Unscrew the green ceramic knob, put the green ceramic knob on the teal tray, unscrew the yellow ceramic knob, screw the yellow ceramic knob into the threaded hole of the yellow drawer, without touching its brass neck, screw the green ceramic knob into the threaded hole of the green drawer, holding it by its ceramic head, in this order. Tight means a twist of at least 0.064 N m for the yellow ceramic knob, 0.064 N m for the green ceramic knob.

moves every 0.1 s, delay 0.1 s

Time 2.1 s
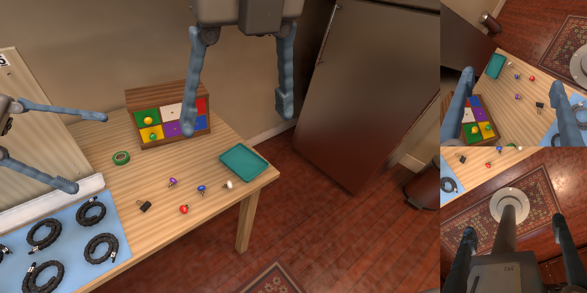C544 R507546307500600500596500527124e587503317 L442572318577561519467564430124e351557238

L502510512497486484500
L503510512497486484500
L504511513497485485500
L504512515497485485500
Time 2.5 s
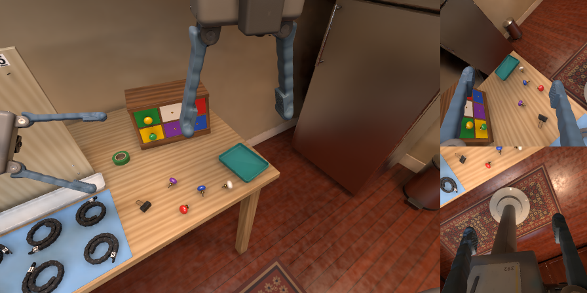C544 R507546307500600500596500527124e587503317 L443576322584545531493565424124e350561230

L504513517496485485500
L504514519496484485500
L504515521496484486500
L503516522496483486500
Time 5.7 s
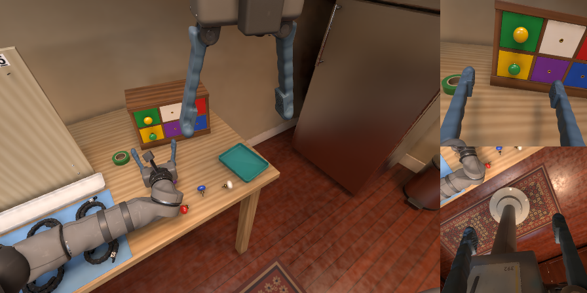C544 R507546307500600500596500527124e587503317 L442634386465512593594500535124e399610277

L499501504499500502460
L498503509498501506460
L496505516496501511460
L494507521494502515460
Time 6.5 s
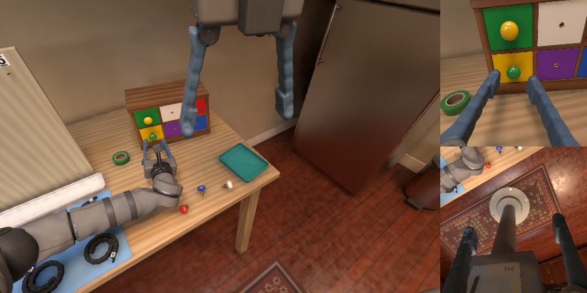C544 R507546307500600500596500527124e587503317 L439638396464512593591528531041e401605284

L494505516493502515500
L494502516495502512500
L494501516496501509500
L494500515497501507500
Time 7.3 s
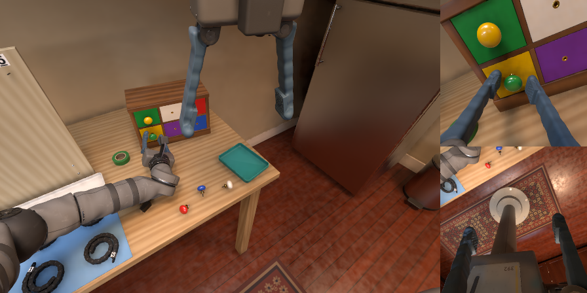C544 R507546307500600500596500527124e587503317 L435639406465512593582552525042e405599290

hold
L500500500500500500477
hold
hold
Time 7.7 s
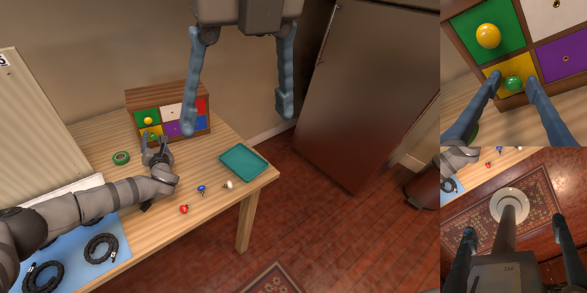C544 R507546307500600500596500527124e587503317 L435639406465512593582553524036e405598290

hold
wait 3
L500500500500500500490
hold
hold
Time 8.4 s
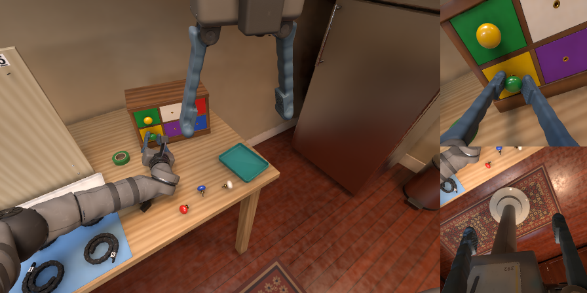C544 R507546307500600500596500527124e587503317 L435639406464512593581552525025e405598290

hold
hold
L500500501508498479500
L499500501516495458500e500515490
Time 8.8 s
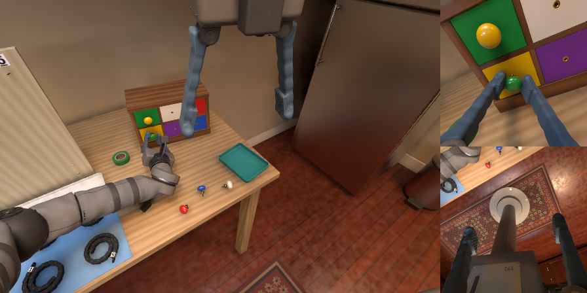C544 R507546307500600500596500527124e587503317 L435639406464512593582551525025e405599290

L499500501522493443500e503521487
L499500502523491439500e507523486
L499501502523491439500e510525486
L499501502523491439500e512524486
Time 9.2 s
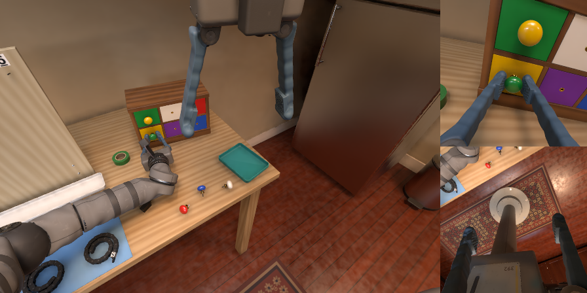C544 R507546307500600500596500526124e587503317 L435639407466512593591480536025e405605286

L500500502523491439500e512523486
L500500502523491439500
L500500502523492439504
L500500501522492442500
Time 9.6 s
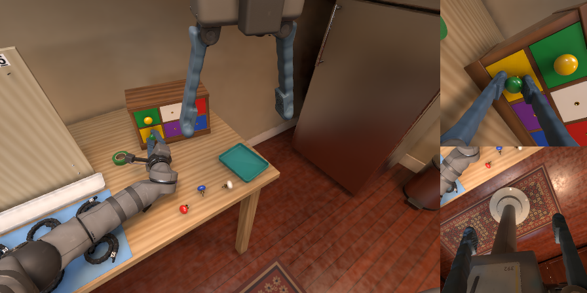C544 R507546307500600500596500526124e587503317 L435639407465512593545415528024e409613281

L500500501516495459500
L500499501508497478511
hold
L500499500501499498500
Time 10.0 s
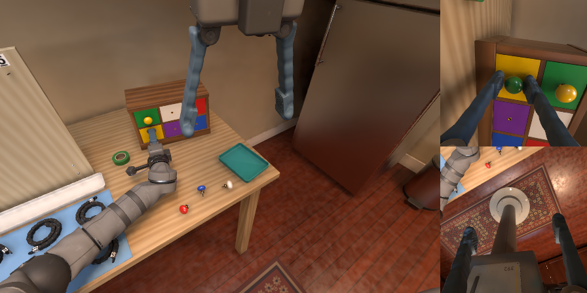C544 R507546307500600500596500526124e587503317 L435639407465513593499401513034e413619276

hold
L500501500499500504500
L500501500492503522500e492490507
L501500500484506542500e487483512
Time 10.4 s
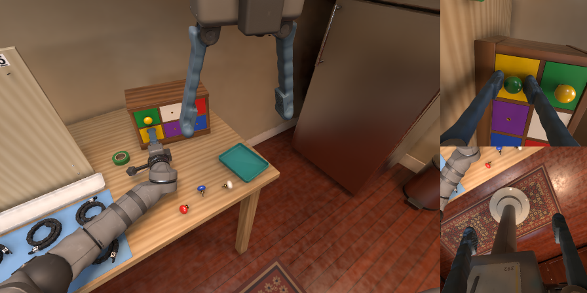C544 R507546307500600500596500527124e587503317 L435639407464512593507401515034e413619277

L500500500478507556500e484479515
L500501500476508561500e486478515
L500500500476508562500e488477515
L499500499476508561500e489477515
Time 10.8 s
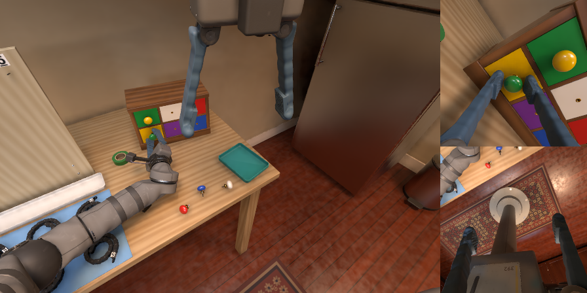C544 R507546307500600500596500527124e587503317 L435639407465512593571439535034e408611283

L500500499476508561500e491476516
L500500500476508561500e493475516
L500500500476508562500e495475516
L500500500476508561500e497475516
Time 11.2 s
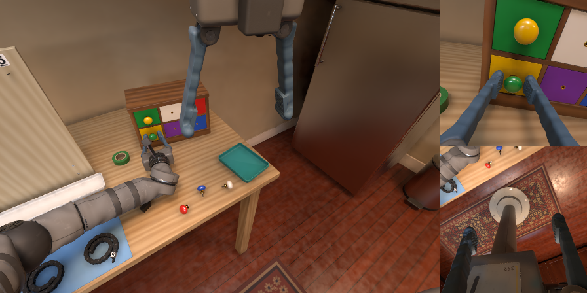C544 R507546307500600500596500527124e587503317 L435639407465512593593517533034e405602288

L500500499476508561500e499474516
L500500499476508561500e501473516
L500500499476507562500e503473516
L500500500476507562500e505473516
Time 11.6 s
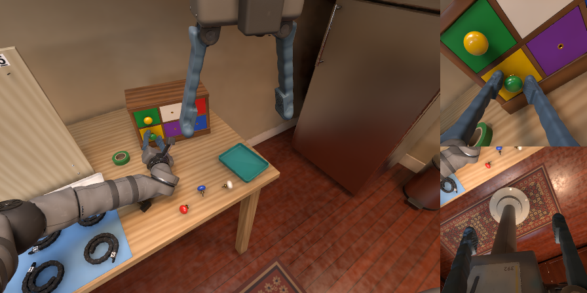C544 R507546307500600500596500527124e587503317 L435639406465512593561578513034e405595292

L501499500476508561500e507473516
L500500500477507557500e507474515
L500500500484505540500
L500500500
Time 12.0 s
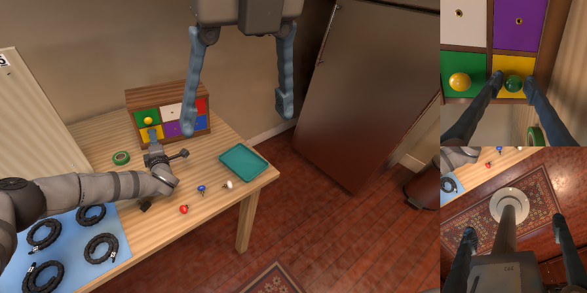C544 R507546307500600500596500527124e587503317 L435639406465512593486597483034e408584299

hold
L500500500499500500485
L500500500
hold
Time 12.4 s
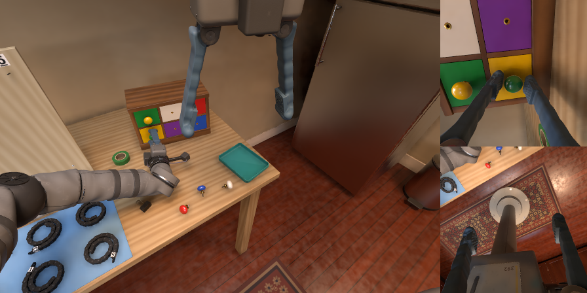C544 R507546307500600500596500527124e587503317 L435639406465512593481596480034e408583299

hold
L500499500502499497500
L500500500508497479500
L500500500516494458500
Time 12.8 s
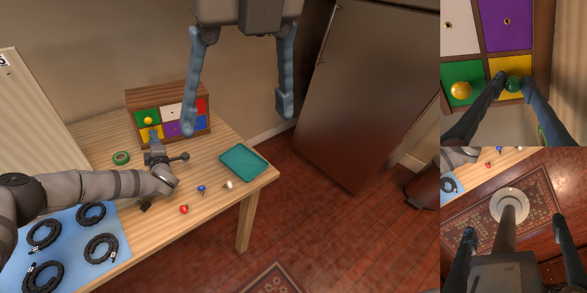C544 R507546307500600500596500527124e587503317 L435639406465512593489598484025e408585299

L500500500521493444490
L500500500523492439500e494525485
L500500500523492439500e496524485
L500500500523492439500e498525485
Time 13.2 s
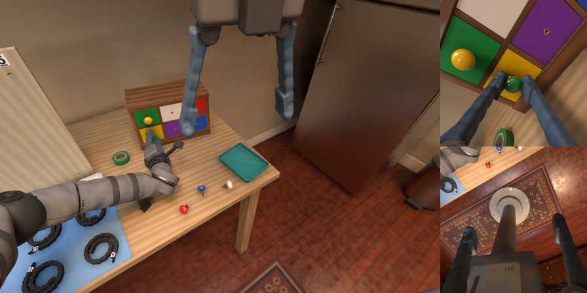C544 R507546307500600500596500527124e587503317 L435639407465513593558581511024e405593294

L500500500524492439500e500526484
L500500500524491439504
L500500500524491439500
L500500500524491439500
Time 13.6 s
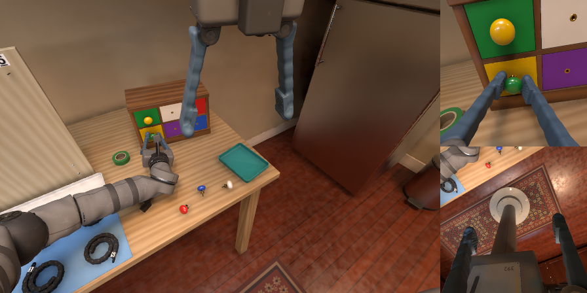C544 R507546307500600500596500527124e587503317 L435639407465512593592522532023e405600289

L500500500524491439500e508525485
L500501500523492438500e509523485
L501501500523492438500e510522485
L501501500523492439500e513523485
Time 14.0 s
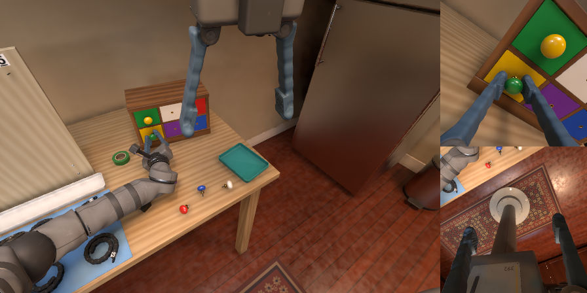C544 R507546307500600500596500527124e587503317 L434639407465512593574443535023e407609284

L501500500523491439500e516522486
L501500500522492442500e516520487
L501500500515494458500
L501500500508497477512
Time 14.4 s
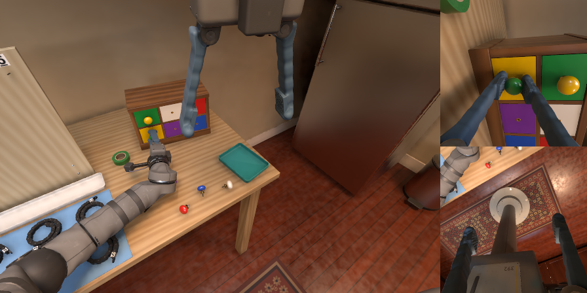C544 R507546307500600500596500527124e587503317 L434640407465511593512402516022e412617278

hold
hold
hold
hold
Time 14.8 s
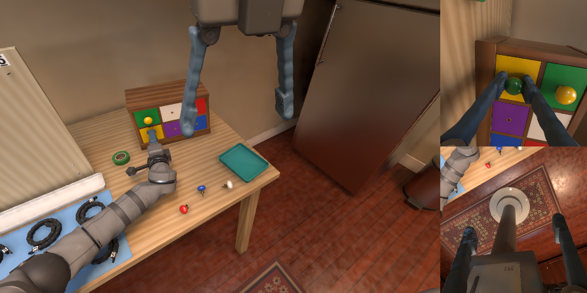C544 R507546307500600500596500526124e587503317 L435640407465512593499401512034e413619277

L500498501
L500499501498500504500
L500499500491502522500
L500500500484505542500
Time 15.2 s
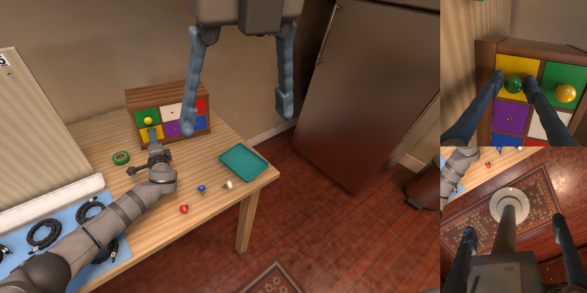C544 R507546307500600500596500527124e587503317 L435639407464512593507402516034e413618277

L500501500478508556500e486480514
L500501500476508560500e485477516
L500500499476508561500e487476516
L500500499476508561500e489476516
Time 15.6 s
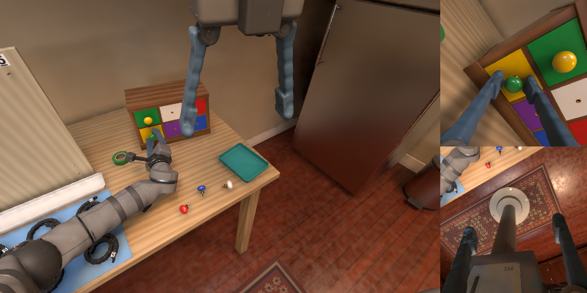C544 R507546307500600500596500527124e587503317 L435639407465512593571439535035e408611283

L499501499476508562500
L500500500476508562500
L500500500476508562500
L500500500476508561500e496474517
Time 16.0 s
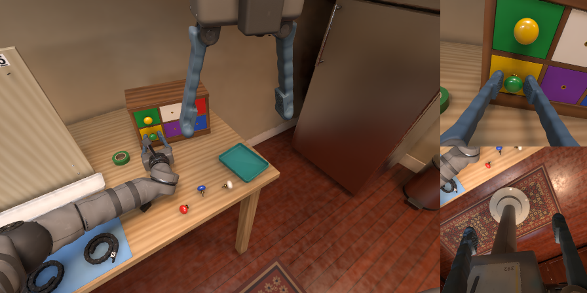C544 R507546307500600500596500527124e587503317 L435639407465512593594507535035e406605287

L500500499476508561500e498472517
L500500499476508561500e500472517
L500500499476507561500e502473516
L500500500476507561500e505473516
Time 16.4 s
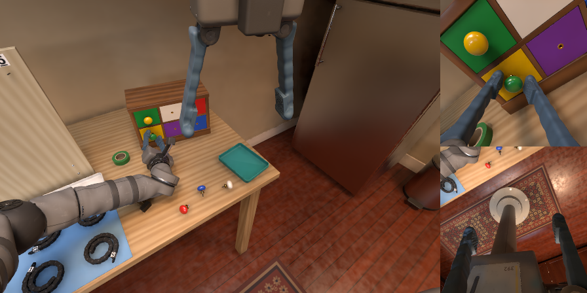C544 R507546307500600500596500527124e587503317 L435639406465511593561578513035e405595292

L501500500476508561500e507473516
L500500500477507558500e507474515
L500500500484505540500
hold
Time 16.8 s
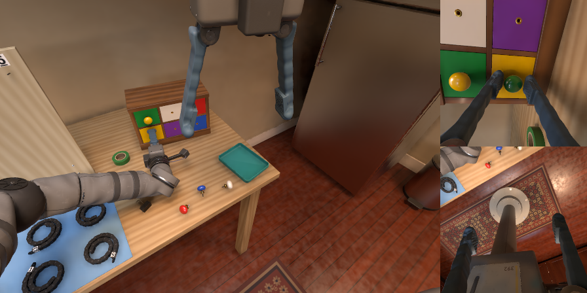C544 R507546307500600500596500527124e587503317 L435639406465511593491598485035e407586298

L500500500497500505500
L500500499499500501484
L500499500500500500500
hold
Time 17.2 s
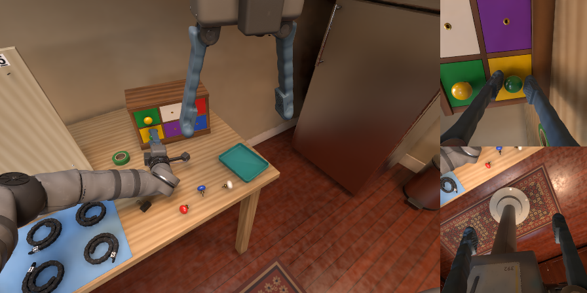C544 R507546307500600500596500527124e587503317 L435639406465512593481596480035e408583299

hold
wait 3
L500500500500500500490
hold
hold
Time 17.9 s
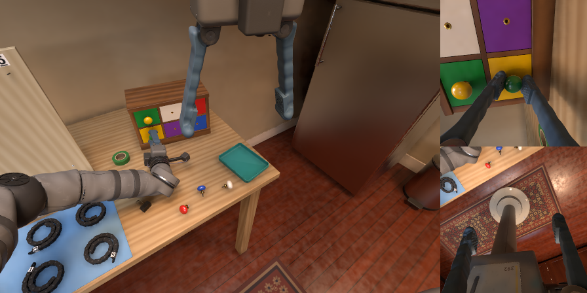C544 R507546307500600500596500527124e587503317 L435639406465511593481596481026e408584299

hold
hold
hold
L500500500507497478500
L500500501515494456500
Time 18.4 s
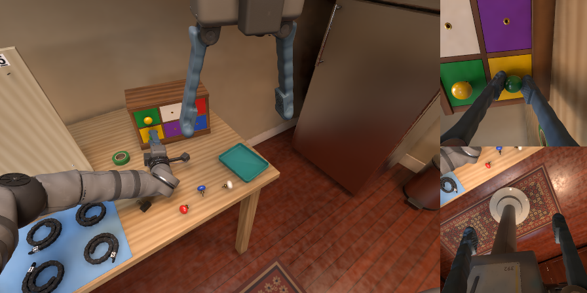C544 R507546307500600500596500527124e587503317 L435639406465511593482597482025e408585299

L500500501521492442500
L500500500523492439500e494525485
L500500500523492439500e495524485
L500500500523492439500e497524485
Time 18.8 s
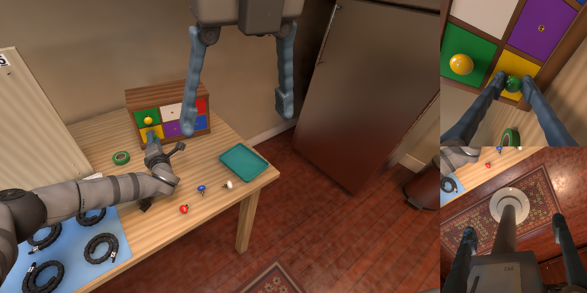C544 R507546307500600500596500527124e587503317 L435639406464512593542591504025e406592295

L500500500523492439500e499525484
L500500501524492439500e502526484
L500500501524492439500e504526484
L500500501523491439504e506525485
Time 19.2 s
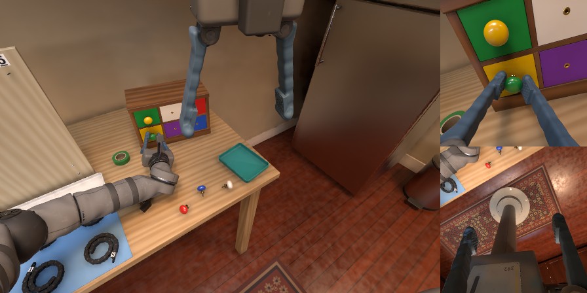C544 R507546307500600500596500527124e587503317 L435639407465512593592521532024e405603288

L500500501523491439500e508524485
L500500501523491439500e510524485
L500500501523491439500e512523485
L500500501523492439500e513523485
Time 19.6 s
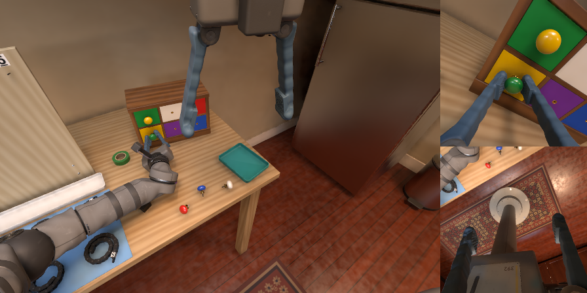C544 R507546307500600500596500526124e587503317 L435639407465512593580452536023e407609283

L501500500523492439504e514522485
L501500500522492442500e515520487
L501499500516494459500
L501499500508496478512
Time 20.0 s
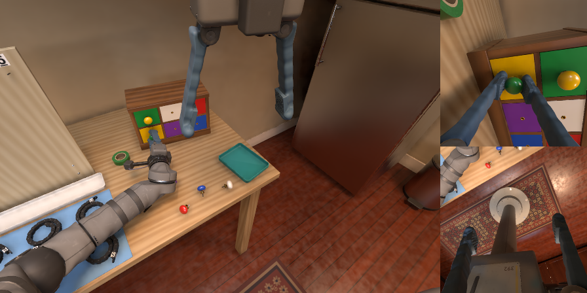C544 R507546307500600500596500526124e587503317 L435640407465512593518404519023e412617278

hold
hold
L501499500500500500500
hold
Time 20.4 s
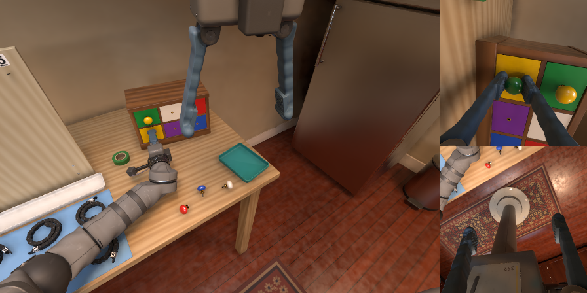C544 R507546307500600500596500527124e587503317 L434640407464512593499401513022e414619277

hold
L499501500498501504500
L500501500491503522500
L500500500484506542500
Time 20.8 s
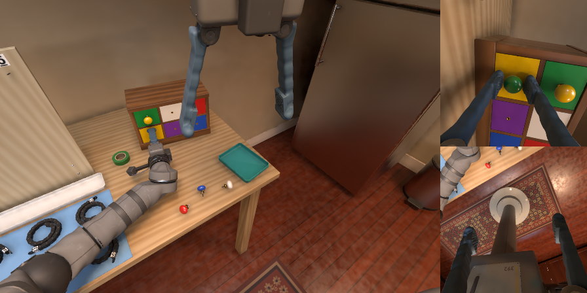C544 R507546307500600500596500527124e587503317 L435639407465512593502401514035e413618277

L500500500479507556500e486480514
L499501499477508561500e486477516
L500501499476508561500e487476516
L499500499476508561500e489477515
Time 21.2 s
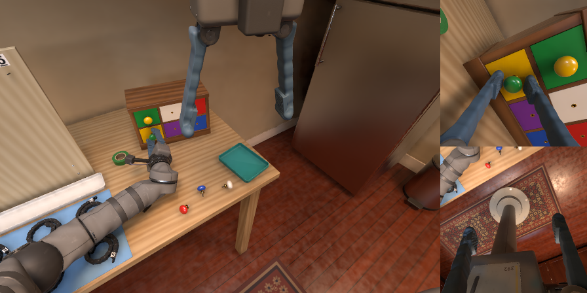C544 R507546307500600500596500527124e587503317 L435639407465512593557424531035e409613281

L500500500476508561500e492476516
L500500500476508562500e494476516
L500500499476508562500e495475516
L500500499476507561500e497474516
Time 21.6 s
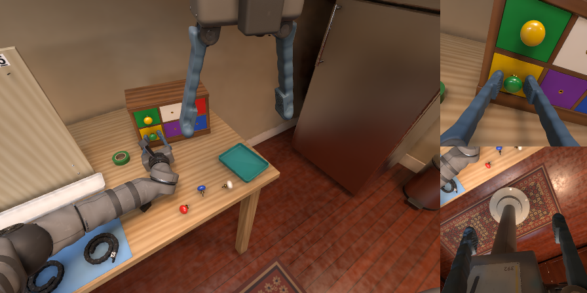C544 R507546307500600500596500527124e587503317 L435639407465512593594507534035e405602288

L500500499476507561500
L500500500476508561500
L500500500476508561500
L500500500476508561500
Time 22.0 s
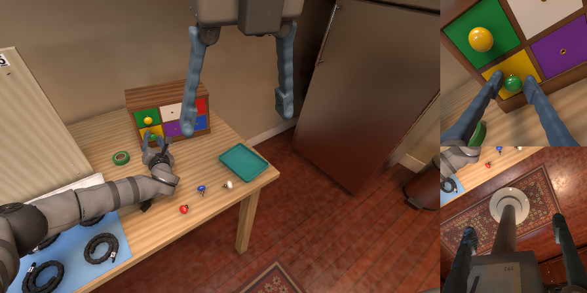C544 R507546307500600500596500527124e587503317 L435639406464512593568571517035e405595292

L501500499476508562500e507471517
L500500499477507558500
L499499500484505540500
L500500500492502519500
